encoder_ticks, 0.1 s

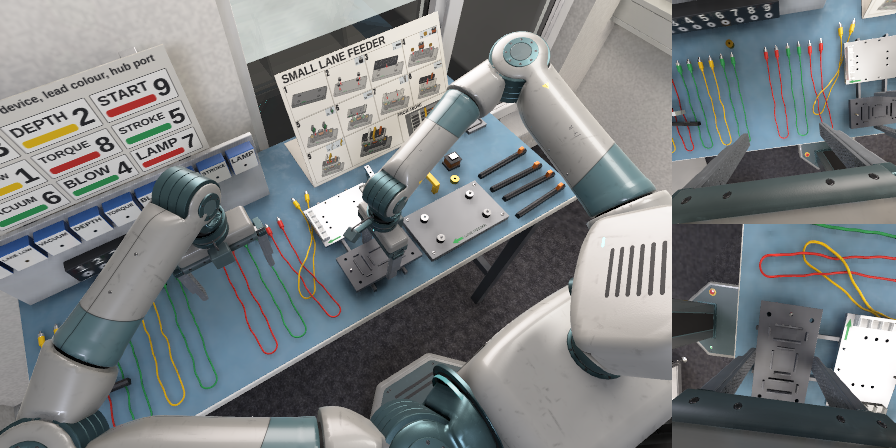R joints 104 9 -110 117 -85 68 15, 446 35 903, 0 0 -100, 100 -1 0, 100. L joints 111 64 -90 120 108 -102 58, 479 350 1084, 0 0 -100, 0 -100 0, 128. Torso joints 674. Base. Camera 96 315 1775, 47 -23 -85, -50 -87 -4
3236,2155,801,3381,1084,2826,2217,100,3314,2774,1023,3413,3274,892,2708,128,674,0,0,2048

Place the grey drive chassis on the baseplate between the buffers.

3284,2215,831,3421,1136,2853,2186,90,3315,2774,1023,3414,3275,892,2710,128,674,0,0,2048
